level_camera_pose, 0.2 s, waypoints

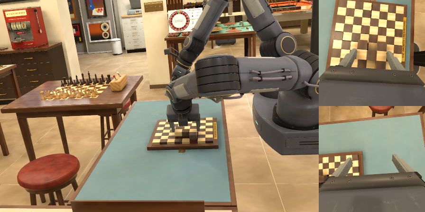R 3 410 1371, -54 84 8, 15 0 99, 110. L 49 489 1112, 7 84 54, 99 1 -14, 82. Base. Camera 550, -3 33 94, 99 10 0
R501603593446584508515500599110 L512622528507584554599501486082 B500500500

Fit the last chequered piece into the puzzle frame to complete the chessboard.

L513623528508584554599500486073
